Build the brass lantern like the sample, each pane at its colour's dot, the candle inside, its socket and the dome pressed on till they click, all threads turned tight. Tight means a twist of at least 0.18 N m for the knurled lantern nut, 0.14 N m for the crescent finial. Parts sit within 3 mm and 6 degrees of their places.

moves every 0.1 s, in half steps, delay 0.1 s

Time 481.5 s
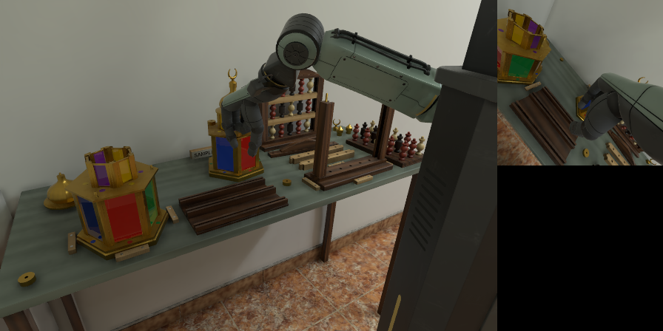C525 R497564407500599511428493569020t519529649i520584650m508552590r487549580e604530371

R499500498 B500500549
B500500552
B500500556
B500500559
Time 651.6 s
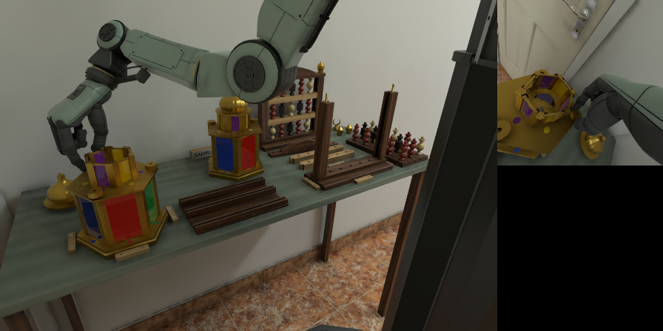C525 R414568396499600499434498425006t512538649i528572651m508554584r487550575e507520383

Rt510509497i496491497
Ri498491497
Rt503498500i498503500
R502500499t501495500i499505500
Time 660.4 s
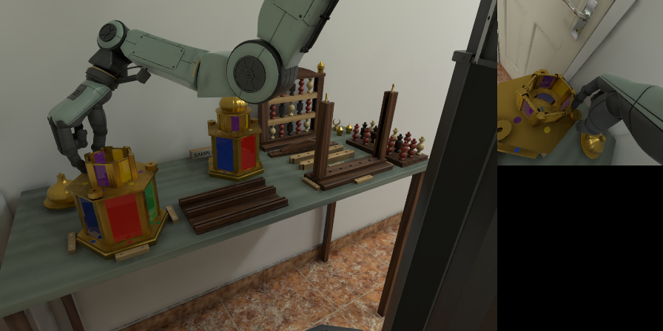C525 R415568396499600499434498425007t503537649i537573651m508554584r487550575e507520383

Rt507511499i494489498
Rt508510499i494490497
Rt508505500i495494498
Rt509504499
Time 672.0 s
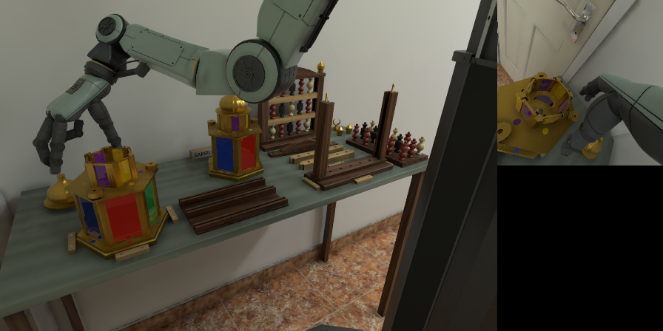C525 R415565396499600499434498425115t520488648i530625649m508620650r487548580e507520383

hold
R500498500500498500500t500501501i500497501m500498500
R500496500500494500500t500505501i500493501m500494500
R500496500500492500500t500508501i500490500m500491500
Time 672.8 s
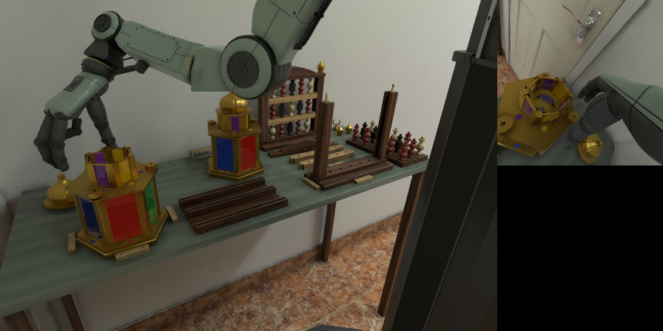C525 R415564396500600499441499419090t519501651i530609650m508611650r487548580e504518384

R502492499502486499500t500503498i500489500m500489500
R502498499500486500500t500506500i500489500m500489500
R502502499500488500500t500509500i500490500m500489500
R502504499502490499500t500511500i500490500m500489500
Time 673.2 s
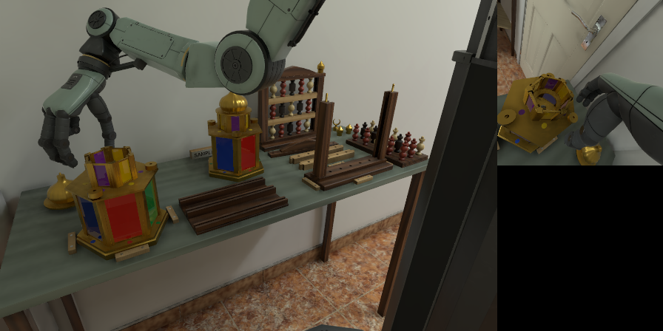C525 R415563396500600500450500414071t519506649i530595650m508596650r487548580e502517386

R500504500501492497500t500511500i500489500m501489500
R500504500499494498500t500511500i500490500m501490500
R500502500500496500500t500511500i500495500m500495500
Rt500511500i500497500m500496500
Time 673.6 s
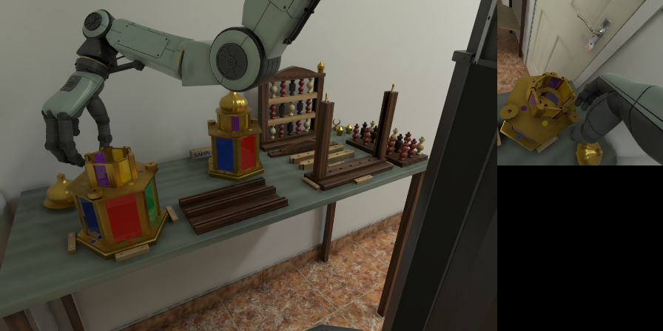C525 R415564396501600500455501411044t519520649i530582650m509583650r487548580e500515386

R500500500t500510500
Rt500501500i500497500m500497500r500500499
Rt500499500i501500500m499500500r500500501
Rt500502500m500501500r500500501
Rt500503500i500499500m500500499r500500501
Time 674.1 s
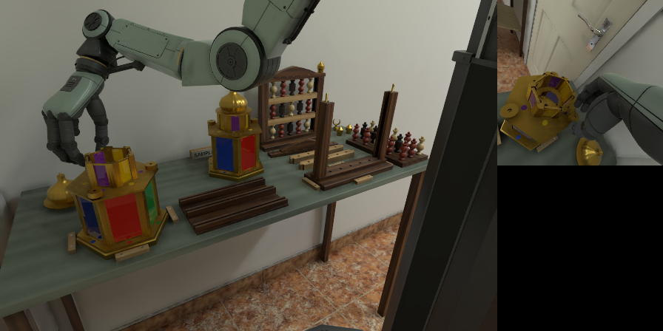C525 R415564396501600501455501411034t519527649i531580650m508580650r487548580e500515386

Rt500506499i499497499m500497499r500500498
Rt500502500i499500500m500500501r500500499
Ri500502500m500501501
Rr500500501
hold
R499506498500498500500
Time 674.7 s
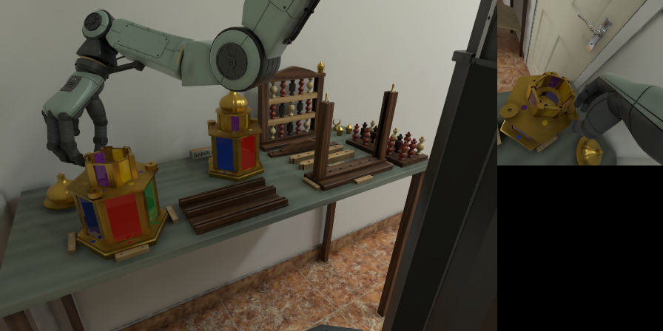C525 R415564396501600501455501411030t519531649i530581650m508580650r487548579e500515386

R501514497500496500500
R502516499500492500500
R500514500500492500500
R500512500500494500500
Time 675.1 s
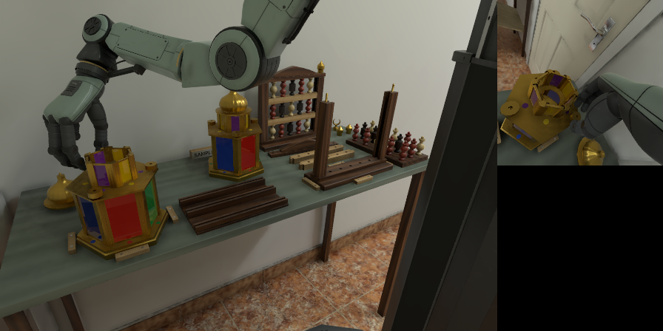C525 R416566396501600501458501409030t519531649i530581650m508581650r487548580e499515386

R500512500500494500500
R500508500
R500504500
R500504500
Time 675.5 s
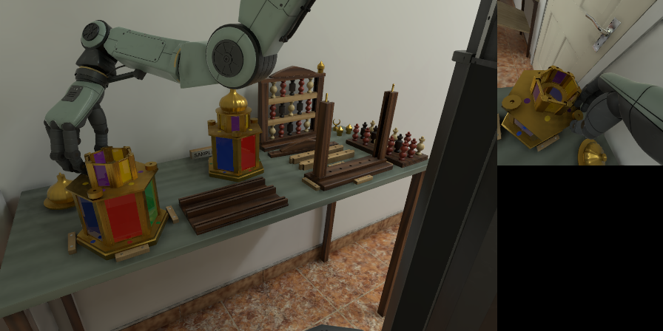C525 R415568396501600500462501408030t519531649i531581650m508580650r487548580e498514387

hold
Rm500501500
Ri500500501
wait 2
R500502500
R500500500t500502500i500497500m500498500
Rt500505500i500493500m500495500
Rt500505500m500495500
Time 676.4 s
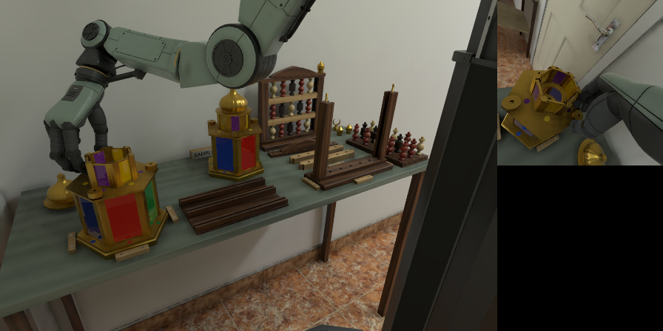C525 R415568396501600500462500408028t520532649i531579650m508580650r487548580e498514387

Rt500505500i500493499m500495500
Rt500499500i500493499m500495500
Ri500494500m500495500
Rt500501500i500500501m500499500
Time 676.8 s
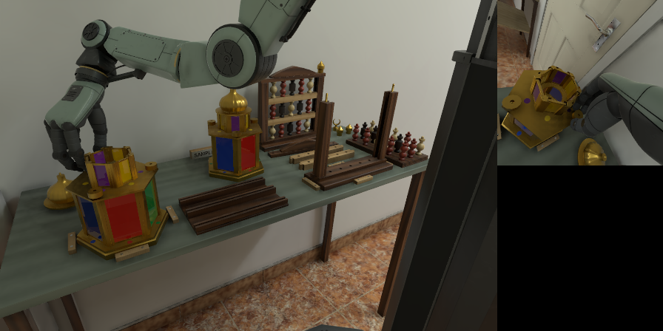C525 R415568396501600500462501408019t519534649i531571650m508574650r487548580e498514387

Rt501516496i499496498m500495497r500500498
Rt503530490i498490495m499489494r500500496
Rt505539484i497484493m499483492
Rt505536485i497484493r500500496
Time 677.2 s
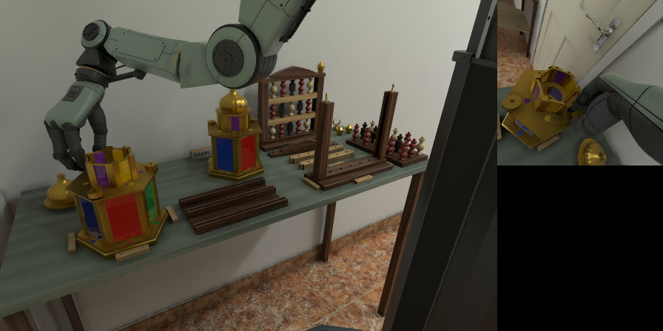C525 R416568396501600500462501408014t519538648i531569649m508573649r487548577e498514387

Rt504536485i497483493m499483492r500500497
Rr500500497
Rr500501497
Rr500501497
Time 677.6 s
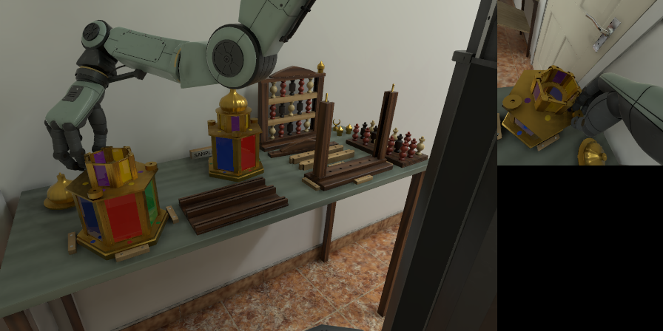C525 R416568396501600501462501408013t519538648i531568649m507572649r487548573e498514387

R499498498500504500500
R499498498500508500500r500501497
R499500498501508502500
R499500498501508502500
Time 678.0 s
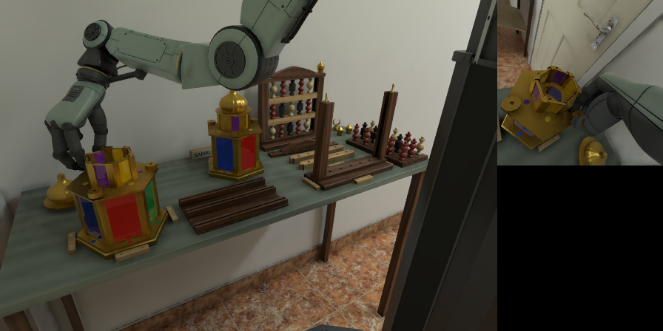C525 R416568396501600501458501409013t519538648i531568649m507572649r487550569e499515387

R499498498500508500500r500502498
R499498498500508500500
R499500498500508500500
R499498498500508500500
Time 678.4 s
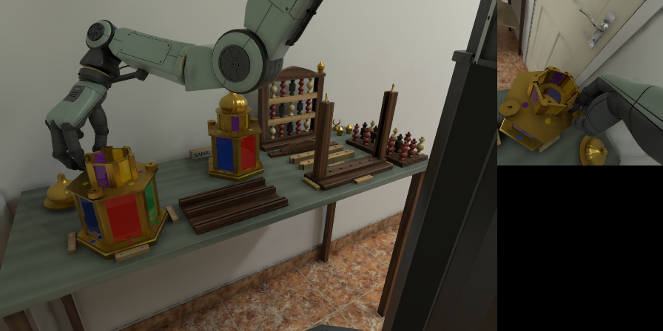C525 R416569396500600501453501412013t518538648i531568649m507572649r486552567e501516386

R498498497500510500500
R496500498500510500500
R497498499500508500500t508536485
R499498498500508500500
